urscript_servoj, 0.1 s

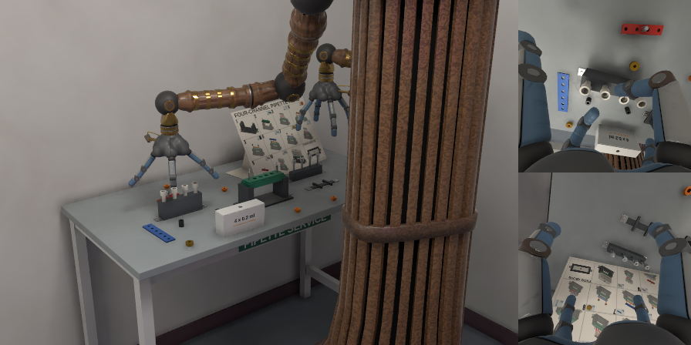R joints 22 44 -74 87 42 -99 -37, 665 -9 202, 0 0 -100, 0 100 0, 195, tips 0 -110 179, 109 0 179, 0 109 179, -109 0 179. L joints -12 43 102 101 -43 -90 81, 388 629 119, -1 -1 -100, 100 -10 -1, 45, tips 0 37 167, 140 0 162, 0 -28 163, -146 0 157. Torso joints 589. Base. Camera -1631 800 909, 91 -21 -35, -23 -97 -1
servoj([0.3876, 0.7704, -1.2829, 1.5102, 0.7402, -1.7234, -0.6391]) # right
rq_move(0) # right
set_thumb([0.000, -0.110, 0.179]) # right
set_index([0.109, 0.000, 0.179]) # right
set_middle([0.000, 0.109, 0.179]) # right
set_ring([-0.109, 0.000, 0.179]) # right
servoj([-0.2132, 0.7585, 1.7759, 1.7574, -0.7420, -1.5782, 1.4098]) # left
rq_move(196) # left
set_thumb([0.000, 0.037, 0.167]) # left
set_index([0.140, 0.000, 0.162]) # left
set_middle([0.000, -0.028, 0.163]) # left
set_ring([-0.146, 0.000, 0.157]) # left
set_torso([0.589])
set_base([0.000, 0.000, 0.0000])

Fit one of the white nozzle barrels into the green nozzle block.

servoj([-0.2167, 0.7536, 1.7876, 1.7471, -0.7293, -1.5596, 1.4176]) # left
rq_move(211) # left
set_thumb([0.000, 0.027, 0.163]) # left
set_index([0.146, 0.000, 0.158]) # left
set_middle([0.000, -0.025, 0.163]) # left
set_base([0.000, 0.000, 0.0001])
